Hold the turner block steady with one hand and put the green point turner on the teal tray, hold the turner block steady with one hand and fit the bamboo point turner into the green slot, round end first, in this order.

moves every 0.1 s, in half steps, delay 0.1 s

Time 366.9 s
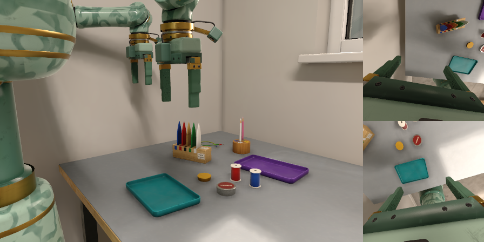C511 R497519396499600500550501413110e515454326 L465514487500600500551500414110e395456466

hold
R502500499501496497500 L503500496500502500500
R506502499500492496497 L510500488500506500494
R513504498504484494500 L520502477501514497500
R520506499506474490500 L531504463503522496496
R524506499509468487500 L539506452503528496500
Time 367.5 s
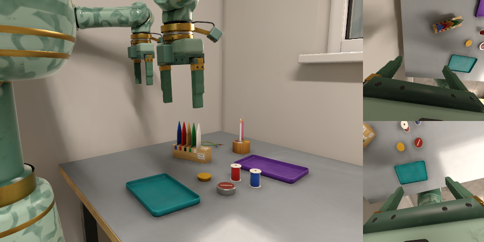C511 R500520396504600503560500420107e516455324 L469514483502600501543500409100e397457465

R527506500512466488495 L545506447502532495495
R527508500512466488500 L549508445500534496500
R527508500514464487500 L549508445500534496495
R525508501514464489500 L547508446502534495500
R525508501515464490495 L549506445501534493495
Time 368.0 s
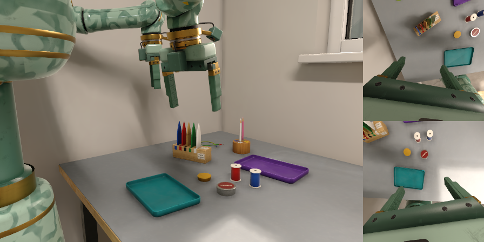C511 R507523396512598517582500443102e518455317 L481517469506600501513500401090e406461461

R525508501516464492500 L549506445499534494500
R522506500516466492500 L546506444499534494495
R522506500516466492500 L548506443499534494500
R523508502515464495496 L546508444500532496495
R523508502516464497500 L547508446500532496500
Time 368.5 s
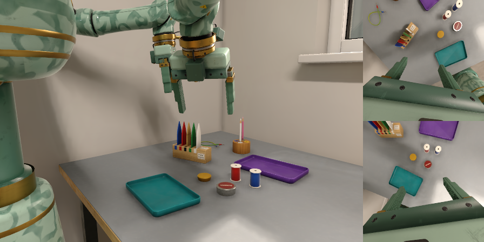C511 R514525397509593536597500475093e520454309 L495519453510599498480500402075e415464455

R521506503519464497497 L549506445499534494495
R520506499519466497500 L546506444497534495500
R520506499517466498500 L546506444497534495495e542508468
R518506500518464500500 L546508444497534495500
R520506499519464502495 L548508443497532495495
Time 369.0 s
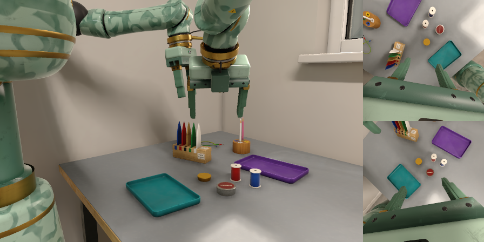C511 R518527397498586551600500504090e523451302 L506521439513599493453500412065e427466447

R520506499517464503500 L548506443497532495500
R520506499517464503500 L546506444497534495496
R520506499517464503500 L546506444497534495500
R517506498516464506496 L546506444497532495495
R514506497516464506500 L543504446496532495500
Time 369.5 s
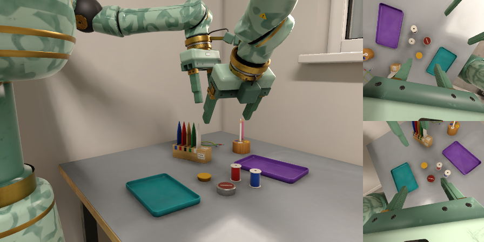C511 R524529397477577559594501535081e523450302 L519523425514598486429500430051e439464439

R514506497515464508500 L540506449496530497500
R510504497512472507500 L532504460498524496500
R506500499509480505500 L521502474498516496500
R502500499505488502500 L509500487499508498500
hold
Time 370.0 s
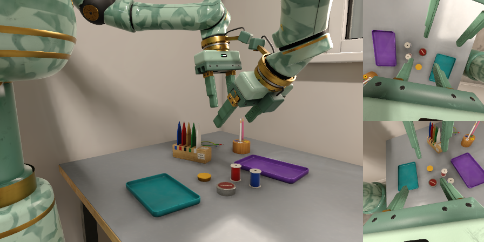C511 R527529397460570560583500555081e519456307 L526524415512597481416500445051e448461432

hold
hold
L500500500 B499500505
B498501517
B496501533
B493501549
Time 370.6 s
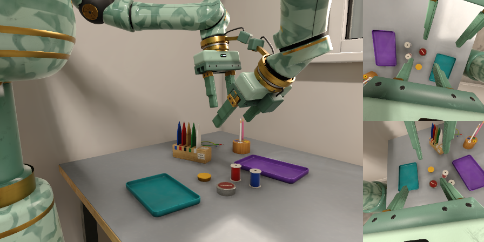C511 R525529399458569559581500558081e520456312 L524524418513597482418500442051e443461433

B491502561
B491502567
B491502569
B491501567
B492501559
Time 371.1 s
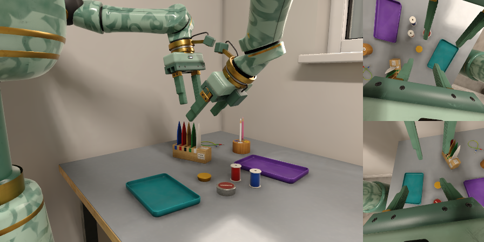C511 R506529420446569547566500575081e522456334 L501524438517597485434500425051e419461433

B494501547
B496501531
B498501514
hold
hold
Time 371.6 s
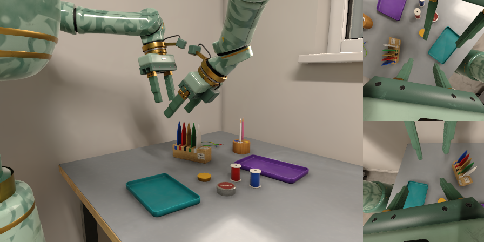C511 R495529428441570541557500582081e521456343 L488524446519597487443500418051e409461432

hold
hold
hold
hold
hold
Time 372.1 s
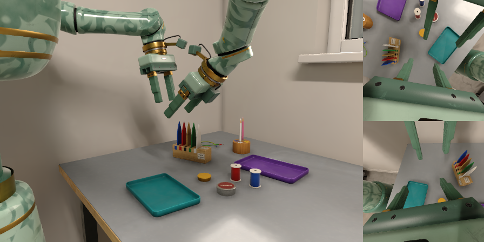C511 R495529428441569541557500582081e521456343 L488524446519597487443500418051e409461432

R500498500
Re507504496 Le497510504
hold
Re513508494 L500498500e496516506
Re514508493 L500496500e496518506
Re513512491 Le496522506
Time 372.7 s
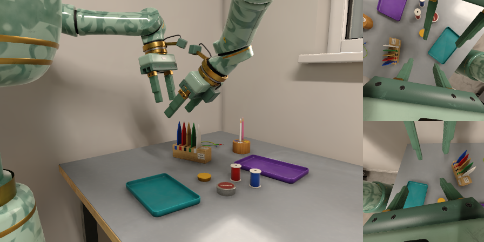C511 R495529428441570541557500582081e524457342 L488524446519597488443500418051e408464433

Re514512493 Le496520506
Re514512493 Le497522508
Re516514492 Le497524508
R500498500e516514492 Le497526508
Re519516493 L500498500e498528510
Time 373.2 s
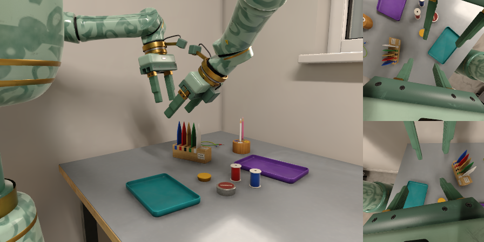C511 R495529428441570541557500582081e528461340 L488524446519597488443500418051e407470435

Re519516493 Le499530512
Re519518493 Le499530512
Re519518493 Le501530511
Re519518493 Le502532513
R498498501e520520495 Le503532514
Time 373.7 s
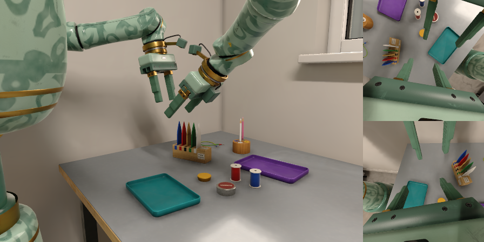C511 R495529428441570541557500582081e533465338 L488524446519597488443500418051e407478438

Re520520495 Le503532516
Re520520495 Le503532516
Re519522493 Le503532516
Re517522494 L500498500e506530517
Re518522496 Le506530517
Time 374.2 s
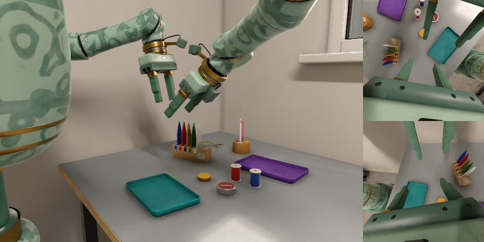C511 R495529428441570541557500582081e538471337 L488524446519597488443501418051e408487442

Re518522496 Le507528519
R498498501e516522497 Le505526520
Re516520497 Le508524521
Re516520497 Le508524521
Re516522497 Le509522522
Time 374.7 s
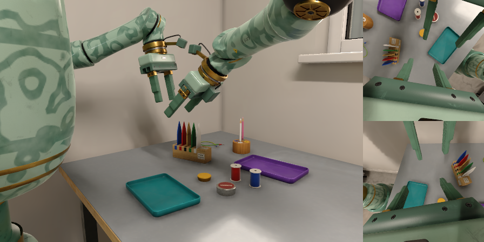C511 R495529428441570540557500582081e542476336 L488524446519597488443500418051e409494448

Re514522497 Le507522523
Re515522499 Le507520523
Re515522499 Le508518525
Re515522499 Le508516525
Re513522500 Le508516525
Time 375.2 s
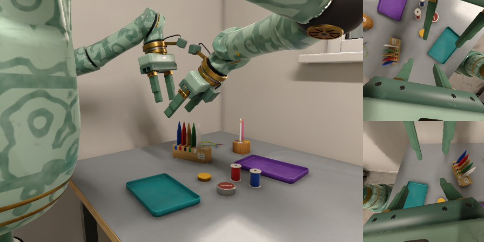C511 R495529428441570540557500583081e546482336 L488524446519597488443501418051e411499454

Re513522500 Le508514525
Re513524500 Le508514525
Re514522502 L498500501e508512525
R498500501501500502500e514522502 Le508510525
Re512522503 Le510510524
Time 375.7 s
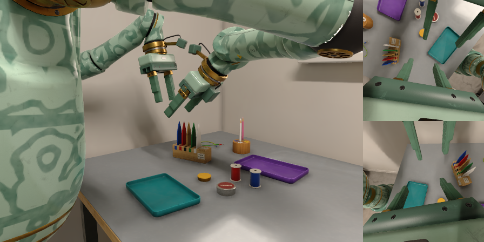C511 R495529428441570541557500582081e550488337 L488524446519597488443500418051e413503461

Re512524503 Le510508524
Re513524505 Le510508524
R498498501500500500500e513524505 Le510508524
Re512520505 Le510508520
Re509516505 L500500500e508506516
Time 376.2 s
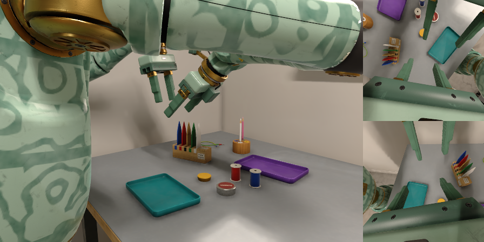C511 R495529428441570541557500582081e553494338 L488524446519597488443500418051e415505467

R499500498e508514503 Le507504514
Re506516504 Le506504513
Re506514504 Le505504511
Re506512504 Le504504509
hold
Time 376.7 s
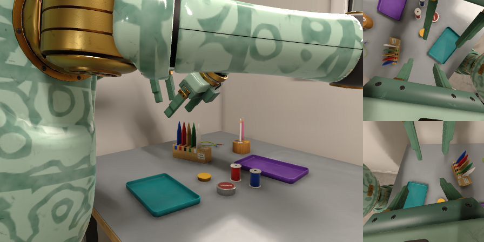C511 R495529428441570541557500582081e555497339 L488524446519597487443500418051e417506470

Re504508503 Le504502507
L499502498
hold
R500500500e501504502 Le502500504
hold
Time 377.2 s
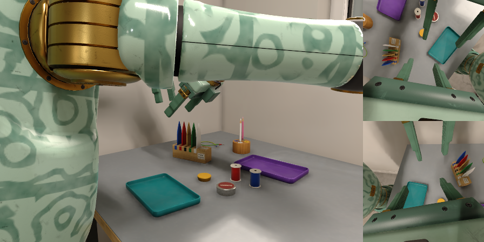C511 R495529428441569541557500582081e555498339 L488524445519597487443500418051e417506471

hold
L500498500
hold
hold
R507502514499500498500 L504500509501500502500
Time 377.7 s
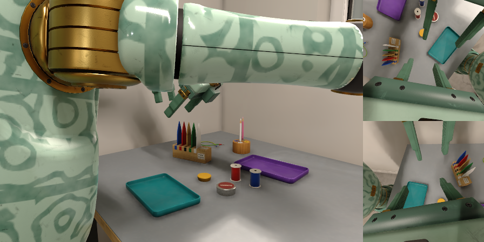C511 R496529428441570541557500582081e555499339 L488524446519597487443500418051e417506471

R518506531497500495500 L510502520
R533510558494500492500 L519504535502500504500
R545514578493500490500 L531506549504500507500
R552516593492502488500 L540504563506500508500e531476487
R555518595491502487500 L543504570506500508500
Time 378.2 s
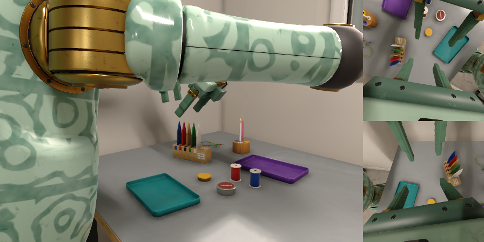C511 R505532444445575537556501583081e552498354 L494525456514598489443499418051e422503469

R555520595490502485500 L544506572507500505500
R553524590493502486500 L543510570507498505500
R542538573494502487500 L539520561507498505500
R533552553496502491500 L532526551506500504500
R523564538 L523532538505500502500
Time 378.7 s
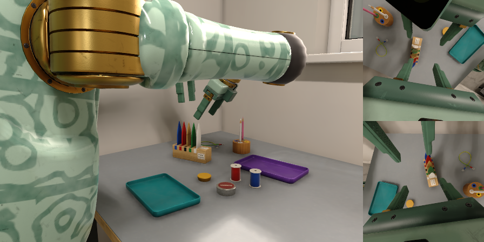C511 R517541465453583531556501583081e540499376 L505529473507599493443499418051e434499461

R515564526500500496500e472524529 L518532527
R510550515500500496500 L511524517
R507530510 L507516510502500499500
R503516505
R501506502 L503502501
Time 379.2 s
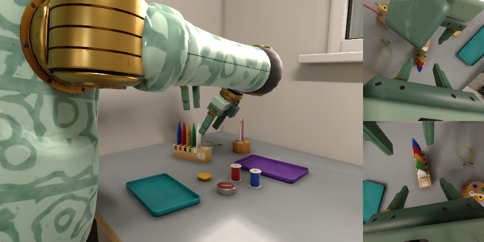C511 R519553470455584530556501583081e535503381 L508535477507600494443499418051e438500458

hold
hold
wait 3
R497498499 L497498499
hold
L497498499
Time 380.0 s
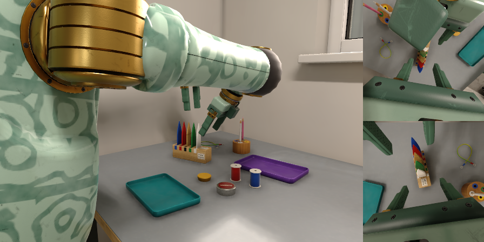C511 R519553470455584531557500582081e535503381 L508535478507600495443500418051e438500458

hold
hold
R497508499500500500496 L499504498500500500497
R494520501500500500489 L499512498500500500495
R488540503 L499524498
R487556504500500500493 L499534498500500500497
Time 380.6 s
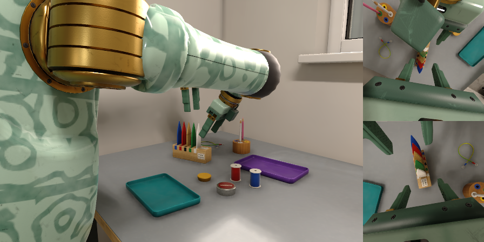C511 R518557470455584531557500582070e534506381 L507538477507600495443500418046e437502458

R485562505 L499540498
R485560505499500498495 L499544498500498500497
R486552507 L499544498
R487540506502500499500 L499546498500500500497
R491526504 L499542498
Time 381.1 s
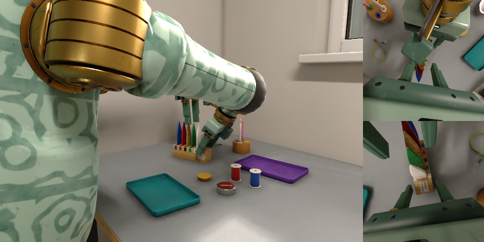C511 R514572472455584531556500583058e528513384 L507551477507600494444499417037e436509457

R495514503500500500496 L499538498
R498506501 L499532498
R499502498500500500476 L498526501502498499500
L500516500
L499510498
